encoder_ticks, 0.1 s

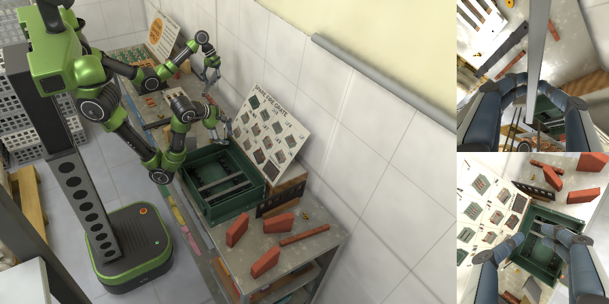R joints 37 24 143 39 -109 142, 486 -421 377, 43 -26 -87, -84 -46 -28, 27, tips 0 -22 145, 12 22 147, -12 22 147. L joints -2 45 80 31 -101 155, 686 137 247, -21 -10 -97, 72 -69 -9, 12, tips 0 15 145, 12 -14 147, -12 -14 146. Torso joints 677. Base. Camera 29 -1249 1247, 34 61 -71, 88 -48 1
2468,2322,3673,2497,811,3668,27,0,-22,145,12,22,147,-12,22,147,2025,2556,2956,2399,899,3816,12,0,15,145,12,-14,147,-12,-14,146,677,0,0,2048

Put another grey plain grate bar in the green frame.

2479,2321,3672,2507,813,3667,27,0,-22,145,12,23,146,-12,23,146,2020,2557,2964,2396,894,3821,0,0,-4,136,12,4,139,-12,2,139,677,-17,-37,2048
